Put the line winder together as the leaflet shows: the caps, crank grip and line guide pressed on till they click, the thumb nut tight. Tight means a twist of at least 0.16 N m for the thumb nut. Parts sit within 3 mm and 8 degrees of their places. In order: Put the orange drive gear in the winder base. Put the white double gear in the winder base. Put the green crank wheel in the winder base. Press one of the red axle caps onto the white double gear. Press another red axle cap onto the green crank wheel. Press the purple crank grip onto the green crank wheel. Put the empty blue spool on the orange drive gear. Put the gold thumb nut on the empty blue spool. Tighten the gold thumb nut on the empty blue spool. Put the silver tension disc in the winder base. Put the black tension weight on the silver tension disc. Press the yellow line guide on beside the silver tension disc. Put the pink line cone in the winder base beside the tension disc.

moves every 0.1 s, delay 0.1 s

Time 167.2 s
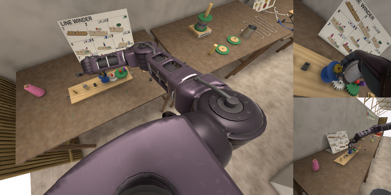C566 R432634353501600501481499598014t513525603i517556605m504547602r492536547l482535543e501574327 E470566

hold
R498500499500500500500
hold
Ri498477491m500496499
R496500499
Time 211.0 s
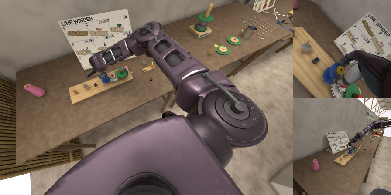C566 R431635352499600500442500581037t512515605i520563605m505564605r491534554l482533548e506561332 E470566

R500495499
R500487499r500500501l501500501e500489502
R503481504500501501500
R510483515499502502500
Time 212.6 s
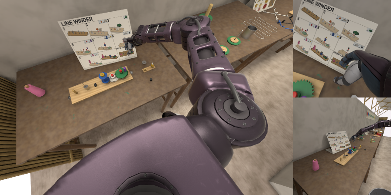C566 R473626393462592488470500595037t512514605i520563605m505564605r491534556l482533550e543559337 E470566

R555521512497509511500
R554525507498509511500
R549527503498508510500
R543525500499506508500
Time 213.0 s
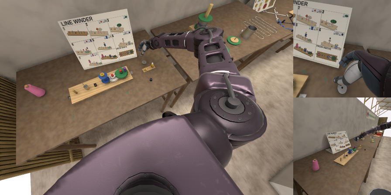C566 R495635398446583491483500599037t512514605i520563605m505564605r491534556l482533550e559568331 E470566

R536523499499505506500
R531519500500504505500
R521517499500503503500
R509515499
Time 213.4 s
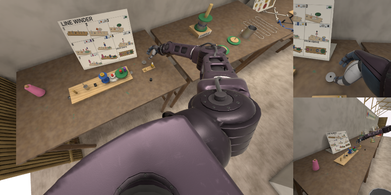C566 R507642399440580493488500599037t512514605i520563605m505564605r491534556l482533550e563577326 E470566

R500512498
hold
hold
R499499499
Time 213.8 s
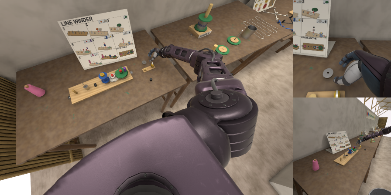C566 R508646399439579493489500599037t512514605i520563605m505564605r491534556l482533550e562582324 E470566

hold
R499499499500500501500
hold
Re500509495
Re500513493
Re499515491
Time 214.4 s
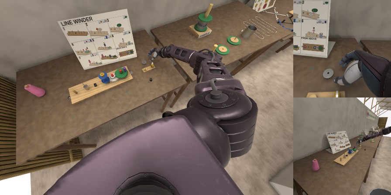C566 R508646399439579493489500599037t512514605i520563605m505564605r491534556l482533550e562583324 E470566

Re498514492
Re496516491
Re495517491
Re493517491
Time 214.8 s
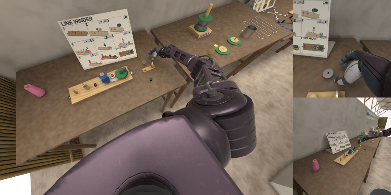C566 R508646399439579493489500599037t512514605i520563605m505564605r491534556l482533550e561589321 E470566

R499499499e492516491
Re490516491
hold
hold
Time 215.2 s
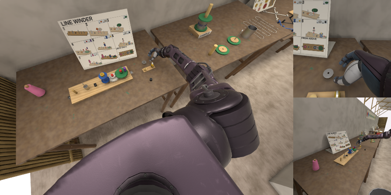C566 R508646399439579493489500599037t512514605i520563605m505564605r491534556l482533550e558595317 E470566

hold
hold
Rt501499500i500502500m500499500
Rt500494500i498509501m500490495
R500499499t500485501i496518501m499476480
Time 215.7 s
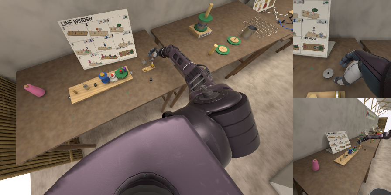C566 R508646399439579493489500599038t512513605i520566606m505562604r491534556l482533550e558596317 E470566

Rt500479499i494520499m500476467
Rt501481498i497516497m499485467
Ri498509497m501494477
Ri497505498
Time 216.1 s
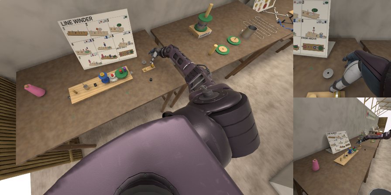C566 R508646399439579493489500599056t513493604i515585605m504538570r491534556l482533550e558596317 E470566

Rm500499495
Rt499500500i498499500m500500498
R495500498t500511501i500488501
R489500497i500488501
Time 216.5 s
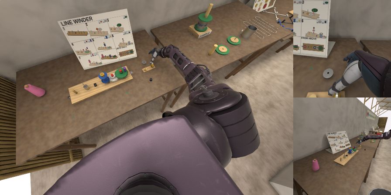C566 R508646399439579493489500599058t513490603i513585605m505537562r491534556l482533550e558596317 E470566

R484501497t500514501i500490500
R483502497t500511500i500493499
R483504497t500505500i500496500
R484507497t500518498i501482498m500500498r500500498l500500499
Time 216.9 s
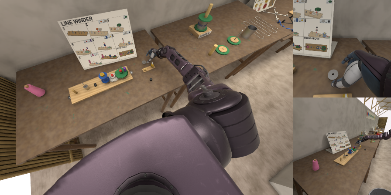C566 R503647398439579493489500599035t513506605i513572605m505537562r491534556l482533550e556597317 E470566

R487510497t500504500i500494500m500500499r500500499l500499500
R492513498501501499500t501518497i502482497m500500498r500500498l500500499
R495514498t500494500i500508500m500500501r500500501l500500501
R497513498
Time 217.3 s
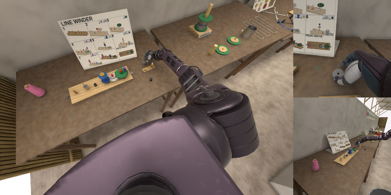C566 R498652398439579494490500599014t513520603i514557604m505537561r491534554l482533549e550599317 E470566

R497510498500500500500
R497508499
R498505499
hold
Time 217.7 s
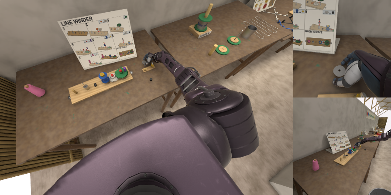C566 R497656397439579494490500599030t513510604i513569605m505537562r491534555l482533550e548599317 E470566

hold
hold
Rt499506500i500495500
hold
Ri500495500
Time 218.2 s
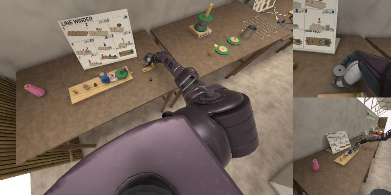C566 R497656397439579494490500599028t514511604i513567605m505537562r491534555l482533550e547599318 E470566

Rt498504500i499496500
Rt498504500i499496500
hold
Rt499504500i500496500
Rt499504500i500496500
Rt499505500
Rt499504499
Rt499508499i501492499m500500498r500500498l500500498
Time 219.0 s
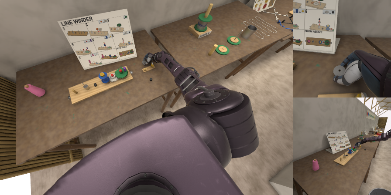C566 R497656398439579494490500599020t514517605i513562605m505537562r491534555l482533550e547599318 E470566

Rt500512497i502488497m500500497l501500498
Rt500511498r500500497
Rt500513497i501488497m500500497l501500498
Rr500500498
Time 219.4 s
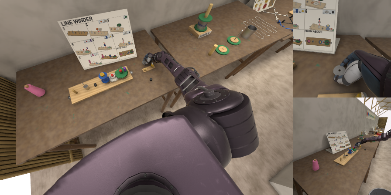C566 R497656397439579494490500599018t514518604i513560605m505537559r492534553l483533548e547599318 E470566

Rm500500497r500500498l500500498
hold
Rm500500497r500500498l500500498
R499496499
R498490498m500500498r500500498l500501498
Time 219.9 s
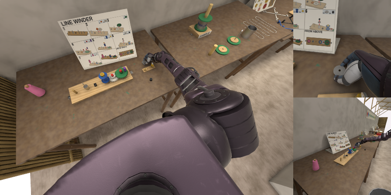C566 R497656397439579494490500599018t514518604i513560605m505537555r492534550l482533545e547599318 E470566

R493483496500499500500t500510498i501490498m500501498r500501498
R487478491500498500500t500506499i501494499
R480474486500497500500t500505499i501495499m500500501
R473470482500497500500t500507499i501493499r500501500
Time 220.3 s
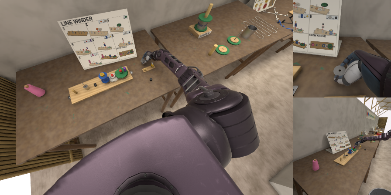C566 R493648395440579493488500599019t513517604i513561605m505538553r492534548l482534544e552599317 E470566

R468466480500496500500t501508499i501492499
R464463478500495501500t501510499i501491499m500501500r500501499l500501500
R461462475500494501500t501511498i501489498m500501499
R458464473500494500500t501512498i501488498l500501499
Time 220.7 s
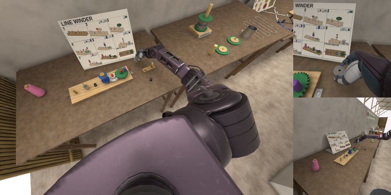C566 R480635387440579489482500598019t513518605i513561605m505538554r492535548l482535544e554598316 E470566

R455468472500493500500i501487497m500500499r500501499
R452473470500493500500m500500499
R450480469500493500500
R449485468500493500500
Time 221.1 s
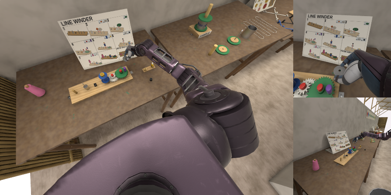C566 R463625376441579484474499596019t514518605i512560605m505538553r492536547l482535543e547599318 E470566

R448491468499492501500
R449495467499492501500i502489498
R449500467500493500500t500508499i501493499
R448502467501493500500t500506499i501495499m500499501r500499501l500499501
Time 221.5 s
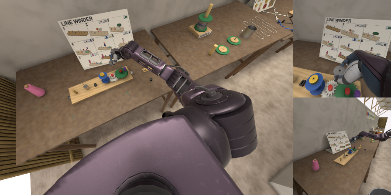C566 R443623364443579478464500593019t514518605i512560605m505538553r492536547l482535543e534602317 E470566

R447504467500493500500t500505499m500499502r500499502
R448506468500494500500l501499502
R449509468500494500500m500500502
R452511469500494500500t500507499i501493499
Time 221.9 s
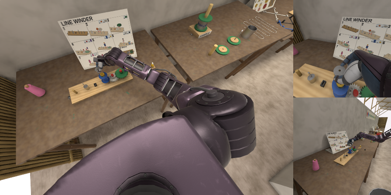C566 R426625353445579474457500590019t513517605i512561605m505537555r492535549l482534544e523603315 E470566

R457512471500495500500t500509499i501492499
R461512475501496500500t501510498i501491498m500500499r499500499l500501499
R467511478t501511498i501489498m500500498r499501498
R472509481500498500500t501512497i501488497
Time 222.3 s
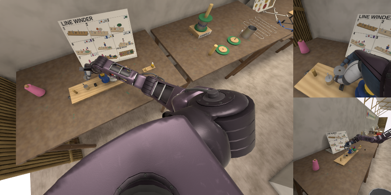C566 R410629343447579470451500587019t513518605i512560605m505537555r492535549l482535544e509602310 E470566

R479508486i502488497m500501498l500500499
R487509491500499501500t501508498i502491498
R494508495t500505499i501495499m500500501
Rr500499501l500500501
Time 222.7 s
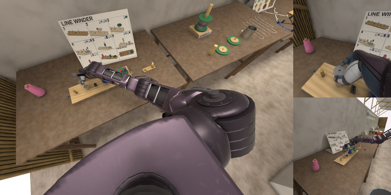C566 R402634338447579469450500586019t513517604i513560605m505538553r491536547l482535543e501601306 E470566

R499500499501500500500m500499502r500499502
Rm500500502l501499502
hold
hold
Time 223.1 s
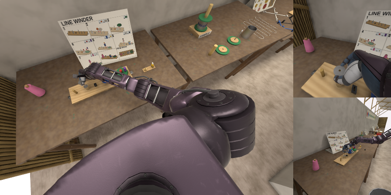C566 R402634338447579470450499586019t513517604i512561605m505537556r491535549l482534545e500601306 E470566

hold
hold
R499499499
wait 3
R500500498
R501502498
R502504498
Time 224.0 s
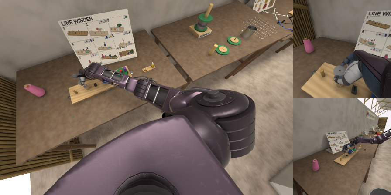C566 R402634338447579470450499586019t513517604i512561605m505537556r491535549l482534545e500601306 E470566

R502505499
R501506499
R500506499
R500506498
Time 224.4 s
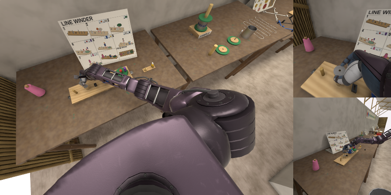C566 R402636338447579470450500586019t513517604i512561605m505537556r491535549l482534545e500602305 E470566

R500506498
R500506498
R500506499
R500506499
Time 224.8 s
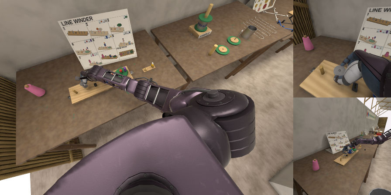C566 R402638338447579470450499586019t513517604i512561605m505537556r491535549l482534545e500602305 E470566

R500506499e501499501
R500506499e501498502
R500506499e500499501
R500506499e500499500
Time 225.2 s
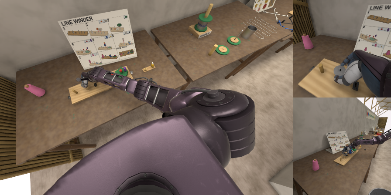C566 R402641338447579469450500586019t513517604i512561605m505537556r491535549l482534545e500602305 E470566

R500506499e500499500
R500505499e500499501
R500504499e500499502
R500503499e501498503
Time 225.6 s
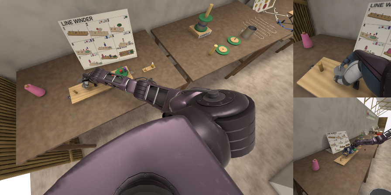C566 R402643338447579470450499586019t513517604i512561605m505537556r491535549l482534545e500602305 E470566

R500502499t502505499e500498502
R500501499
hold
hold
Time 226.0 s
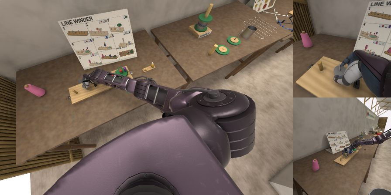C566 R402644338447579470450499587019t514517604i512561605m505537556r491535549l482534545e500601306 E470566

Rt500504500
R500498499t500502500i500498500
Rt500499500i500501500
Rt500497500i500503500
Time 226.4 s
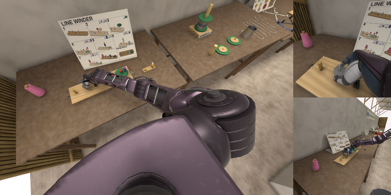C566 R402644338447579470450500586020t515517604i512561605m505537556r491535549l482534545e500601306 E470566

Rt500495500i500505500
Rt499494500i500506500m500499502r500500502l500500501
Rt499496500m500499504r500499504l500500502
Rm500500505l500500503
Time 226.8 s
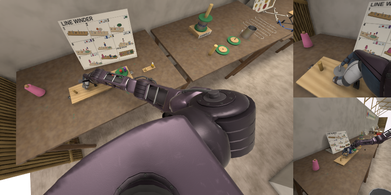C566 R402644338447579470450499586026t514513604i512566605m505537556r491535550l482534545e500601306 E470566

Rt499499500m500500504r500499504
R501494499r500500502
R503485500r500500502l500500501
R511475502501501500500m500500501
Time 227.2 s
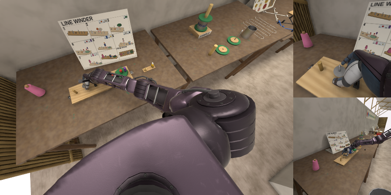C566 R402643338447579470450499586030t513510604i512568605m505537561r491534554l482534548e500601306 E470566

R521469503501503500500
R534468504500504500500l500500501
R545472505500505500500
R554479507500506500500e551509509
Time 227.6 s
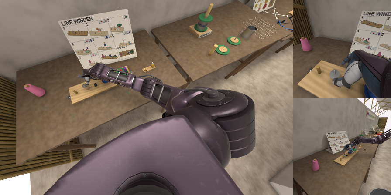C566 R412632339446579472453499588030t513510604i512568605m505537562r491534555l482534549e513605310 E470566

R558487507500506500500l501499500
R560492508499507500500
R560496508499507499500
R559497508500508499500l500500501
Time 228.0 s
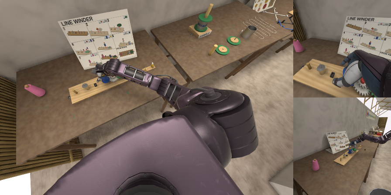C566 R431627342444579477460499592030t513510604i512568605m505537562r491534556l482533550e529607311 E470566

R560499508500508499500
R560500507500508500500
R561502508500508500500e556491492
R561503508500508499500
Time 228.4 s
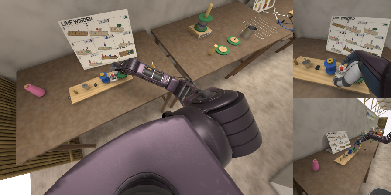C566 R454626346442580483470499596030t513510604i512568605m505537562r491534556l482533550e548608308 E470566

R560504508500508499500
R559506508500508499500
R559508508500508499500
R558511508500508499500
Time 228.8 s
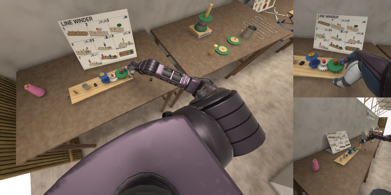C566 R480628350441580490482499598030t513510604i512568605m505537562r491534556l482533550e574600302 E470566

R557513508500508500500
R555517508500508500500
R553520508500507499500
R547521507500506499500
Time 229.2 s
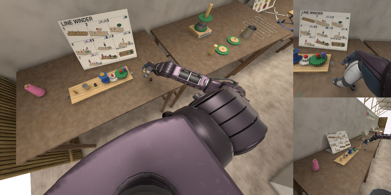C566 R502633354440580496493499600030t513510604i512568605m505537562r491534556l482533550e588592295 E470566

R542519506500505499500e520481490
R535517505e515484493
R529515504500503499500e511488495
R518515503e504497495
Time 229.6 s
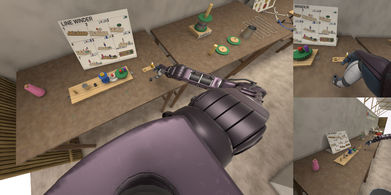C566 R516640356441581499498499600030t513510604i512568605m505537562r491534556l482533550e593587292 E470566

R507514502
R499511500
hold
hold
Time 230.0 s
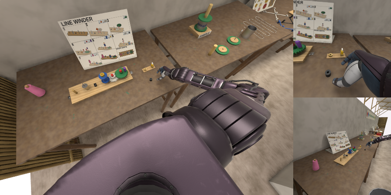C566 R521645357441581500500499600030t513510604i512568605m505537562r491534556l482533550e593588290 E470566

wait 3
R499500500
hold
R498500500
hold
hold
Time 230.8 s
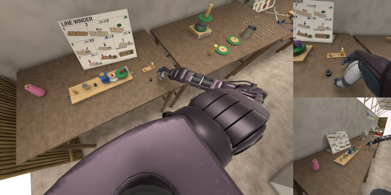C566 R520646357441581500500499600030t513510604i512568605m505537562r491534556l482533550e593588291 E470566

hold
R491500500t500505500i501495500
R483502500
R477505500499500500500i500495500
R477509500i500498500
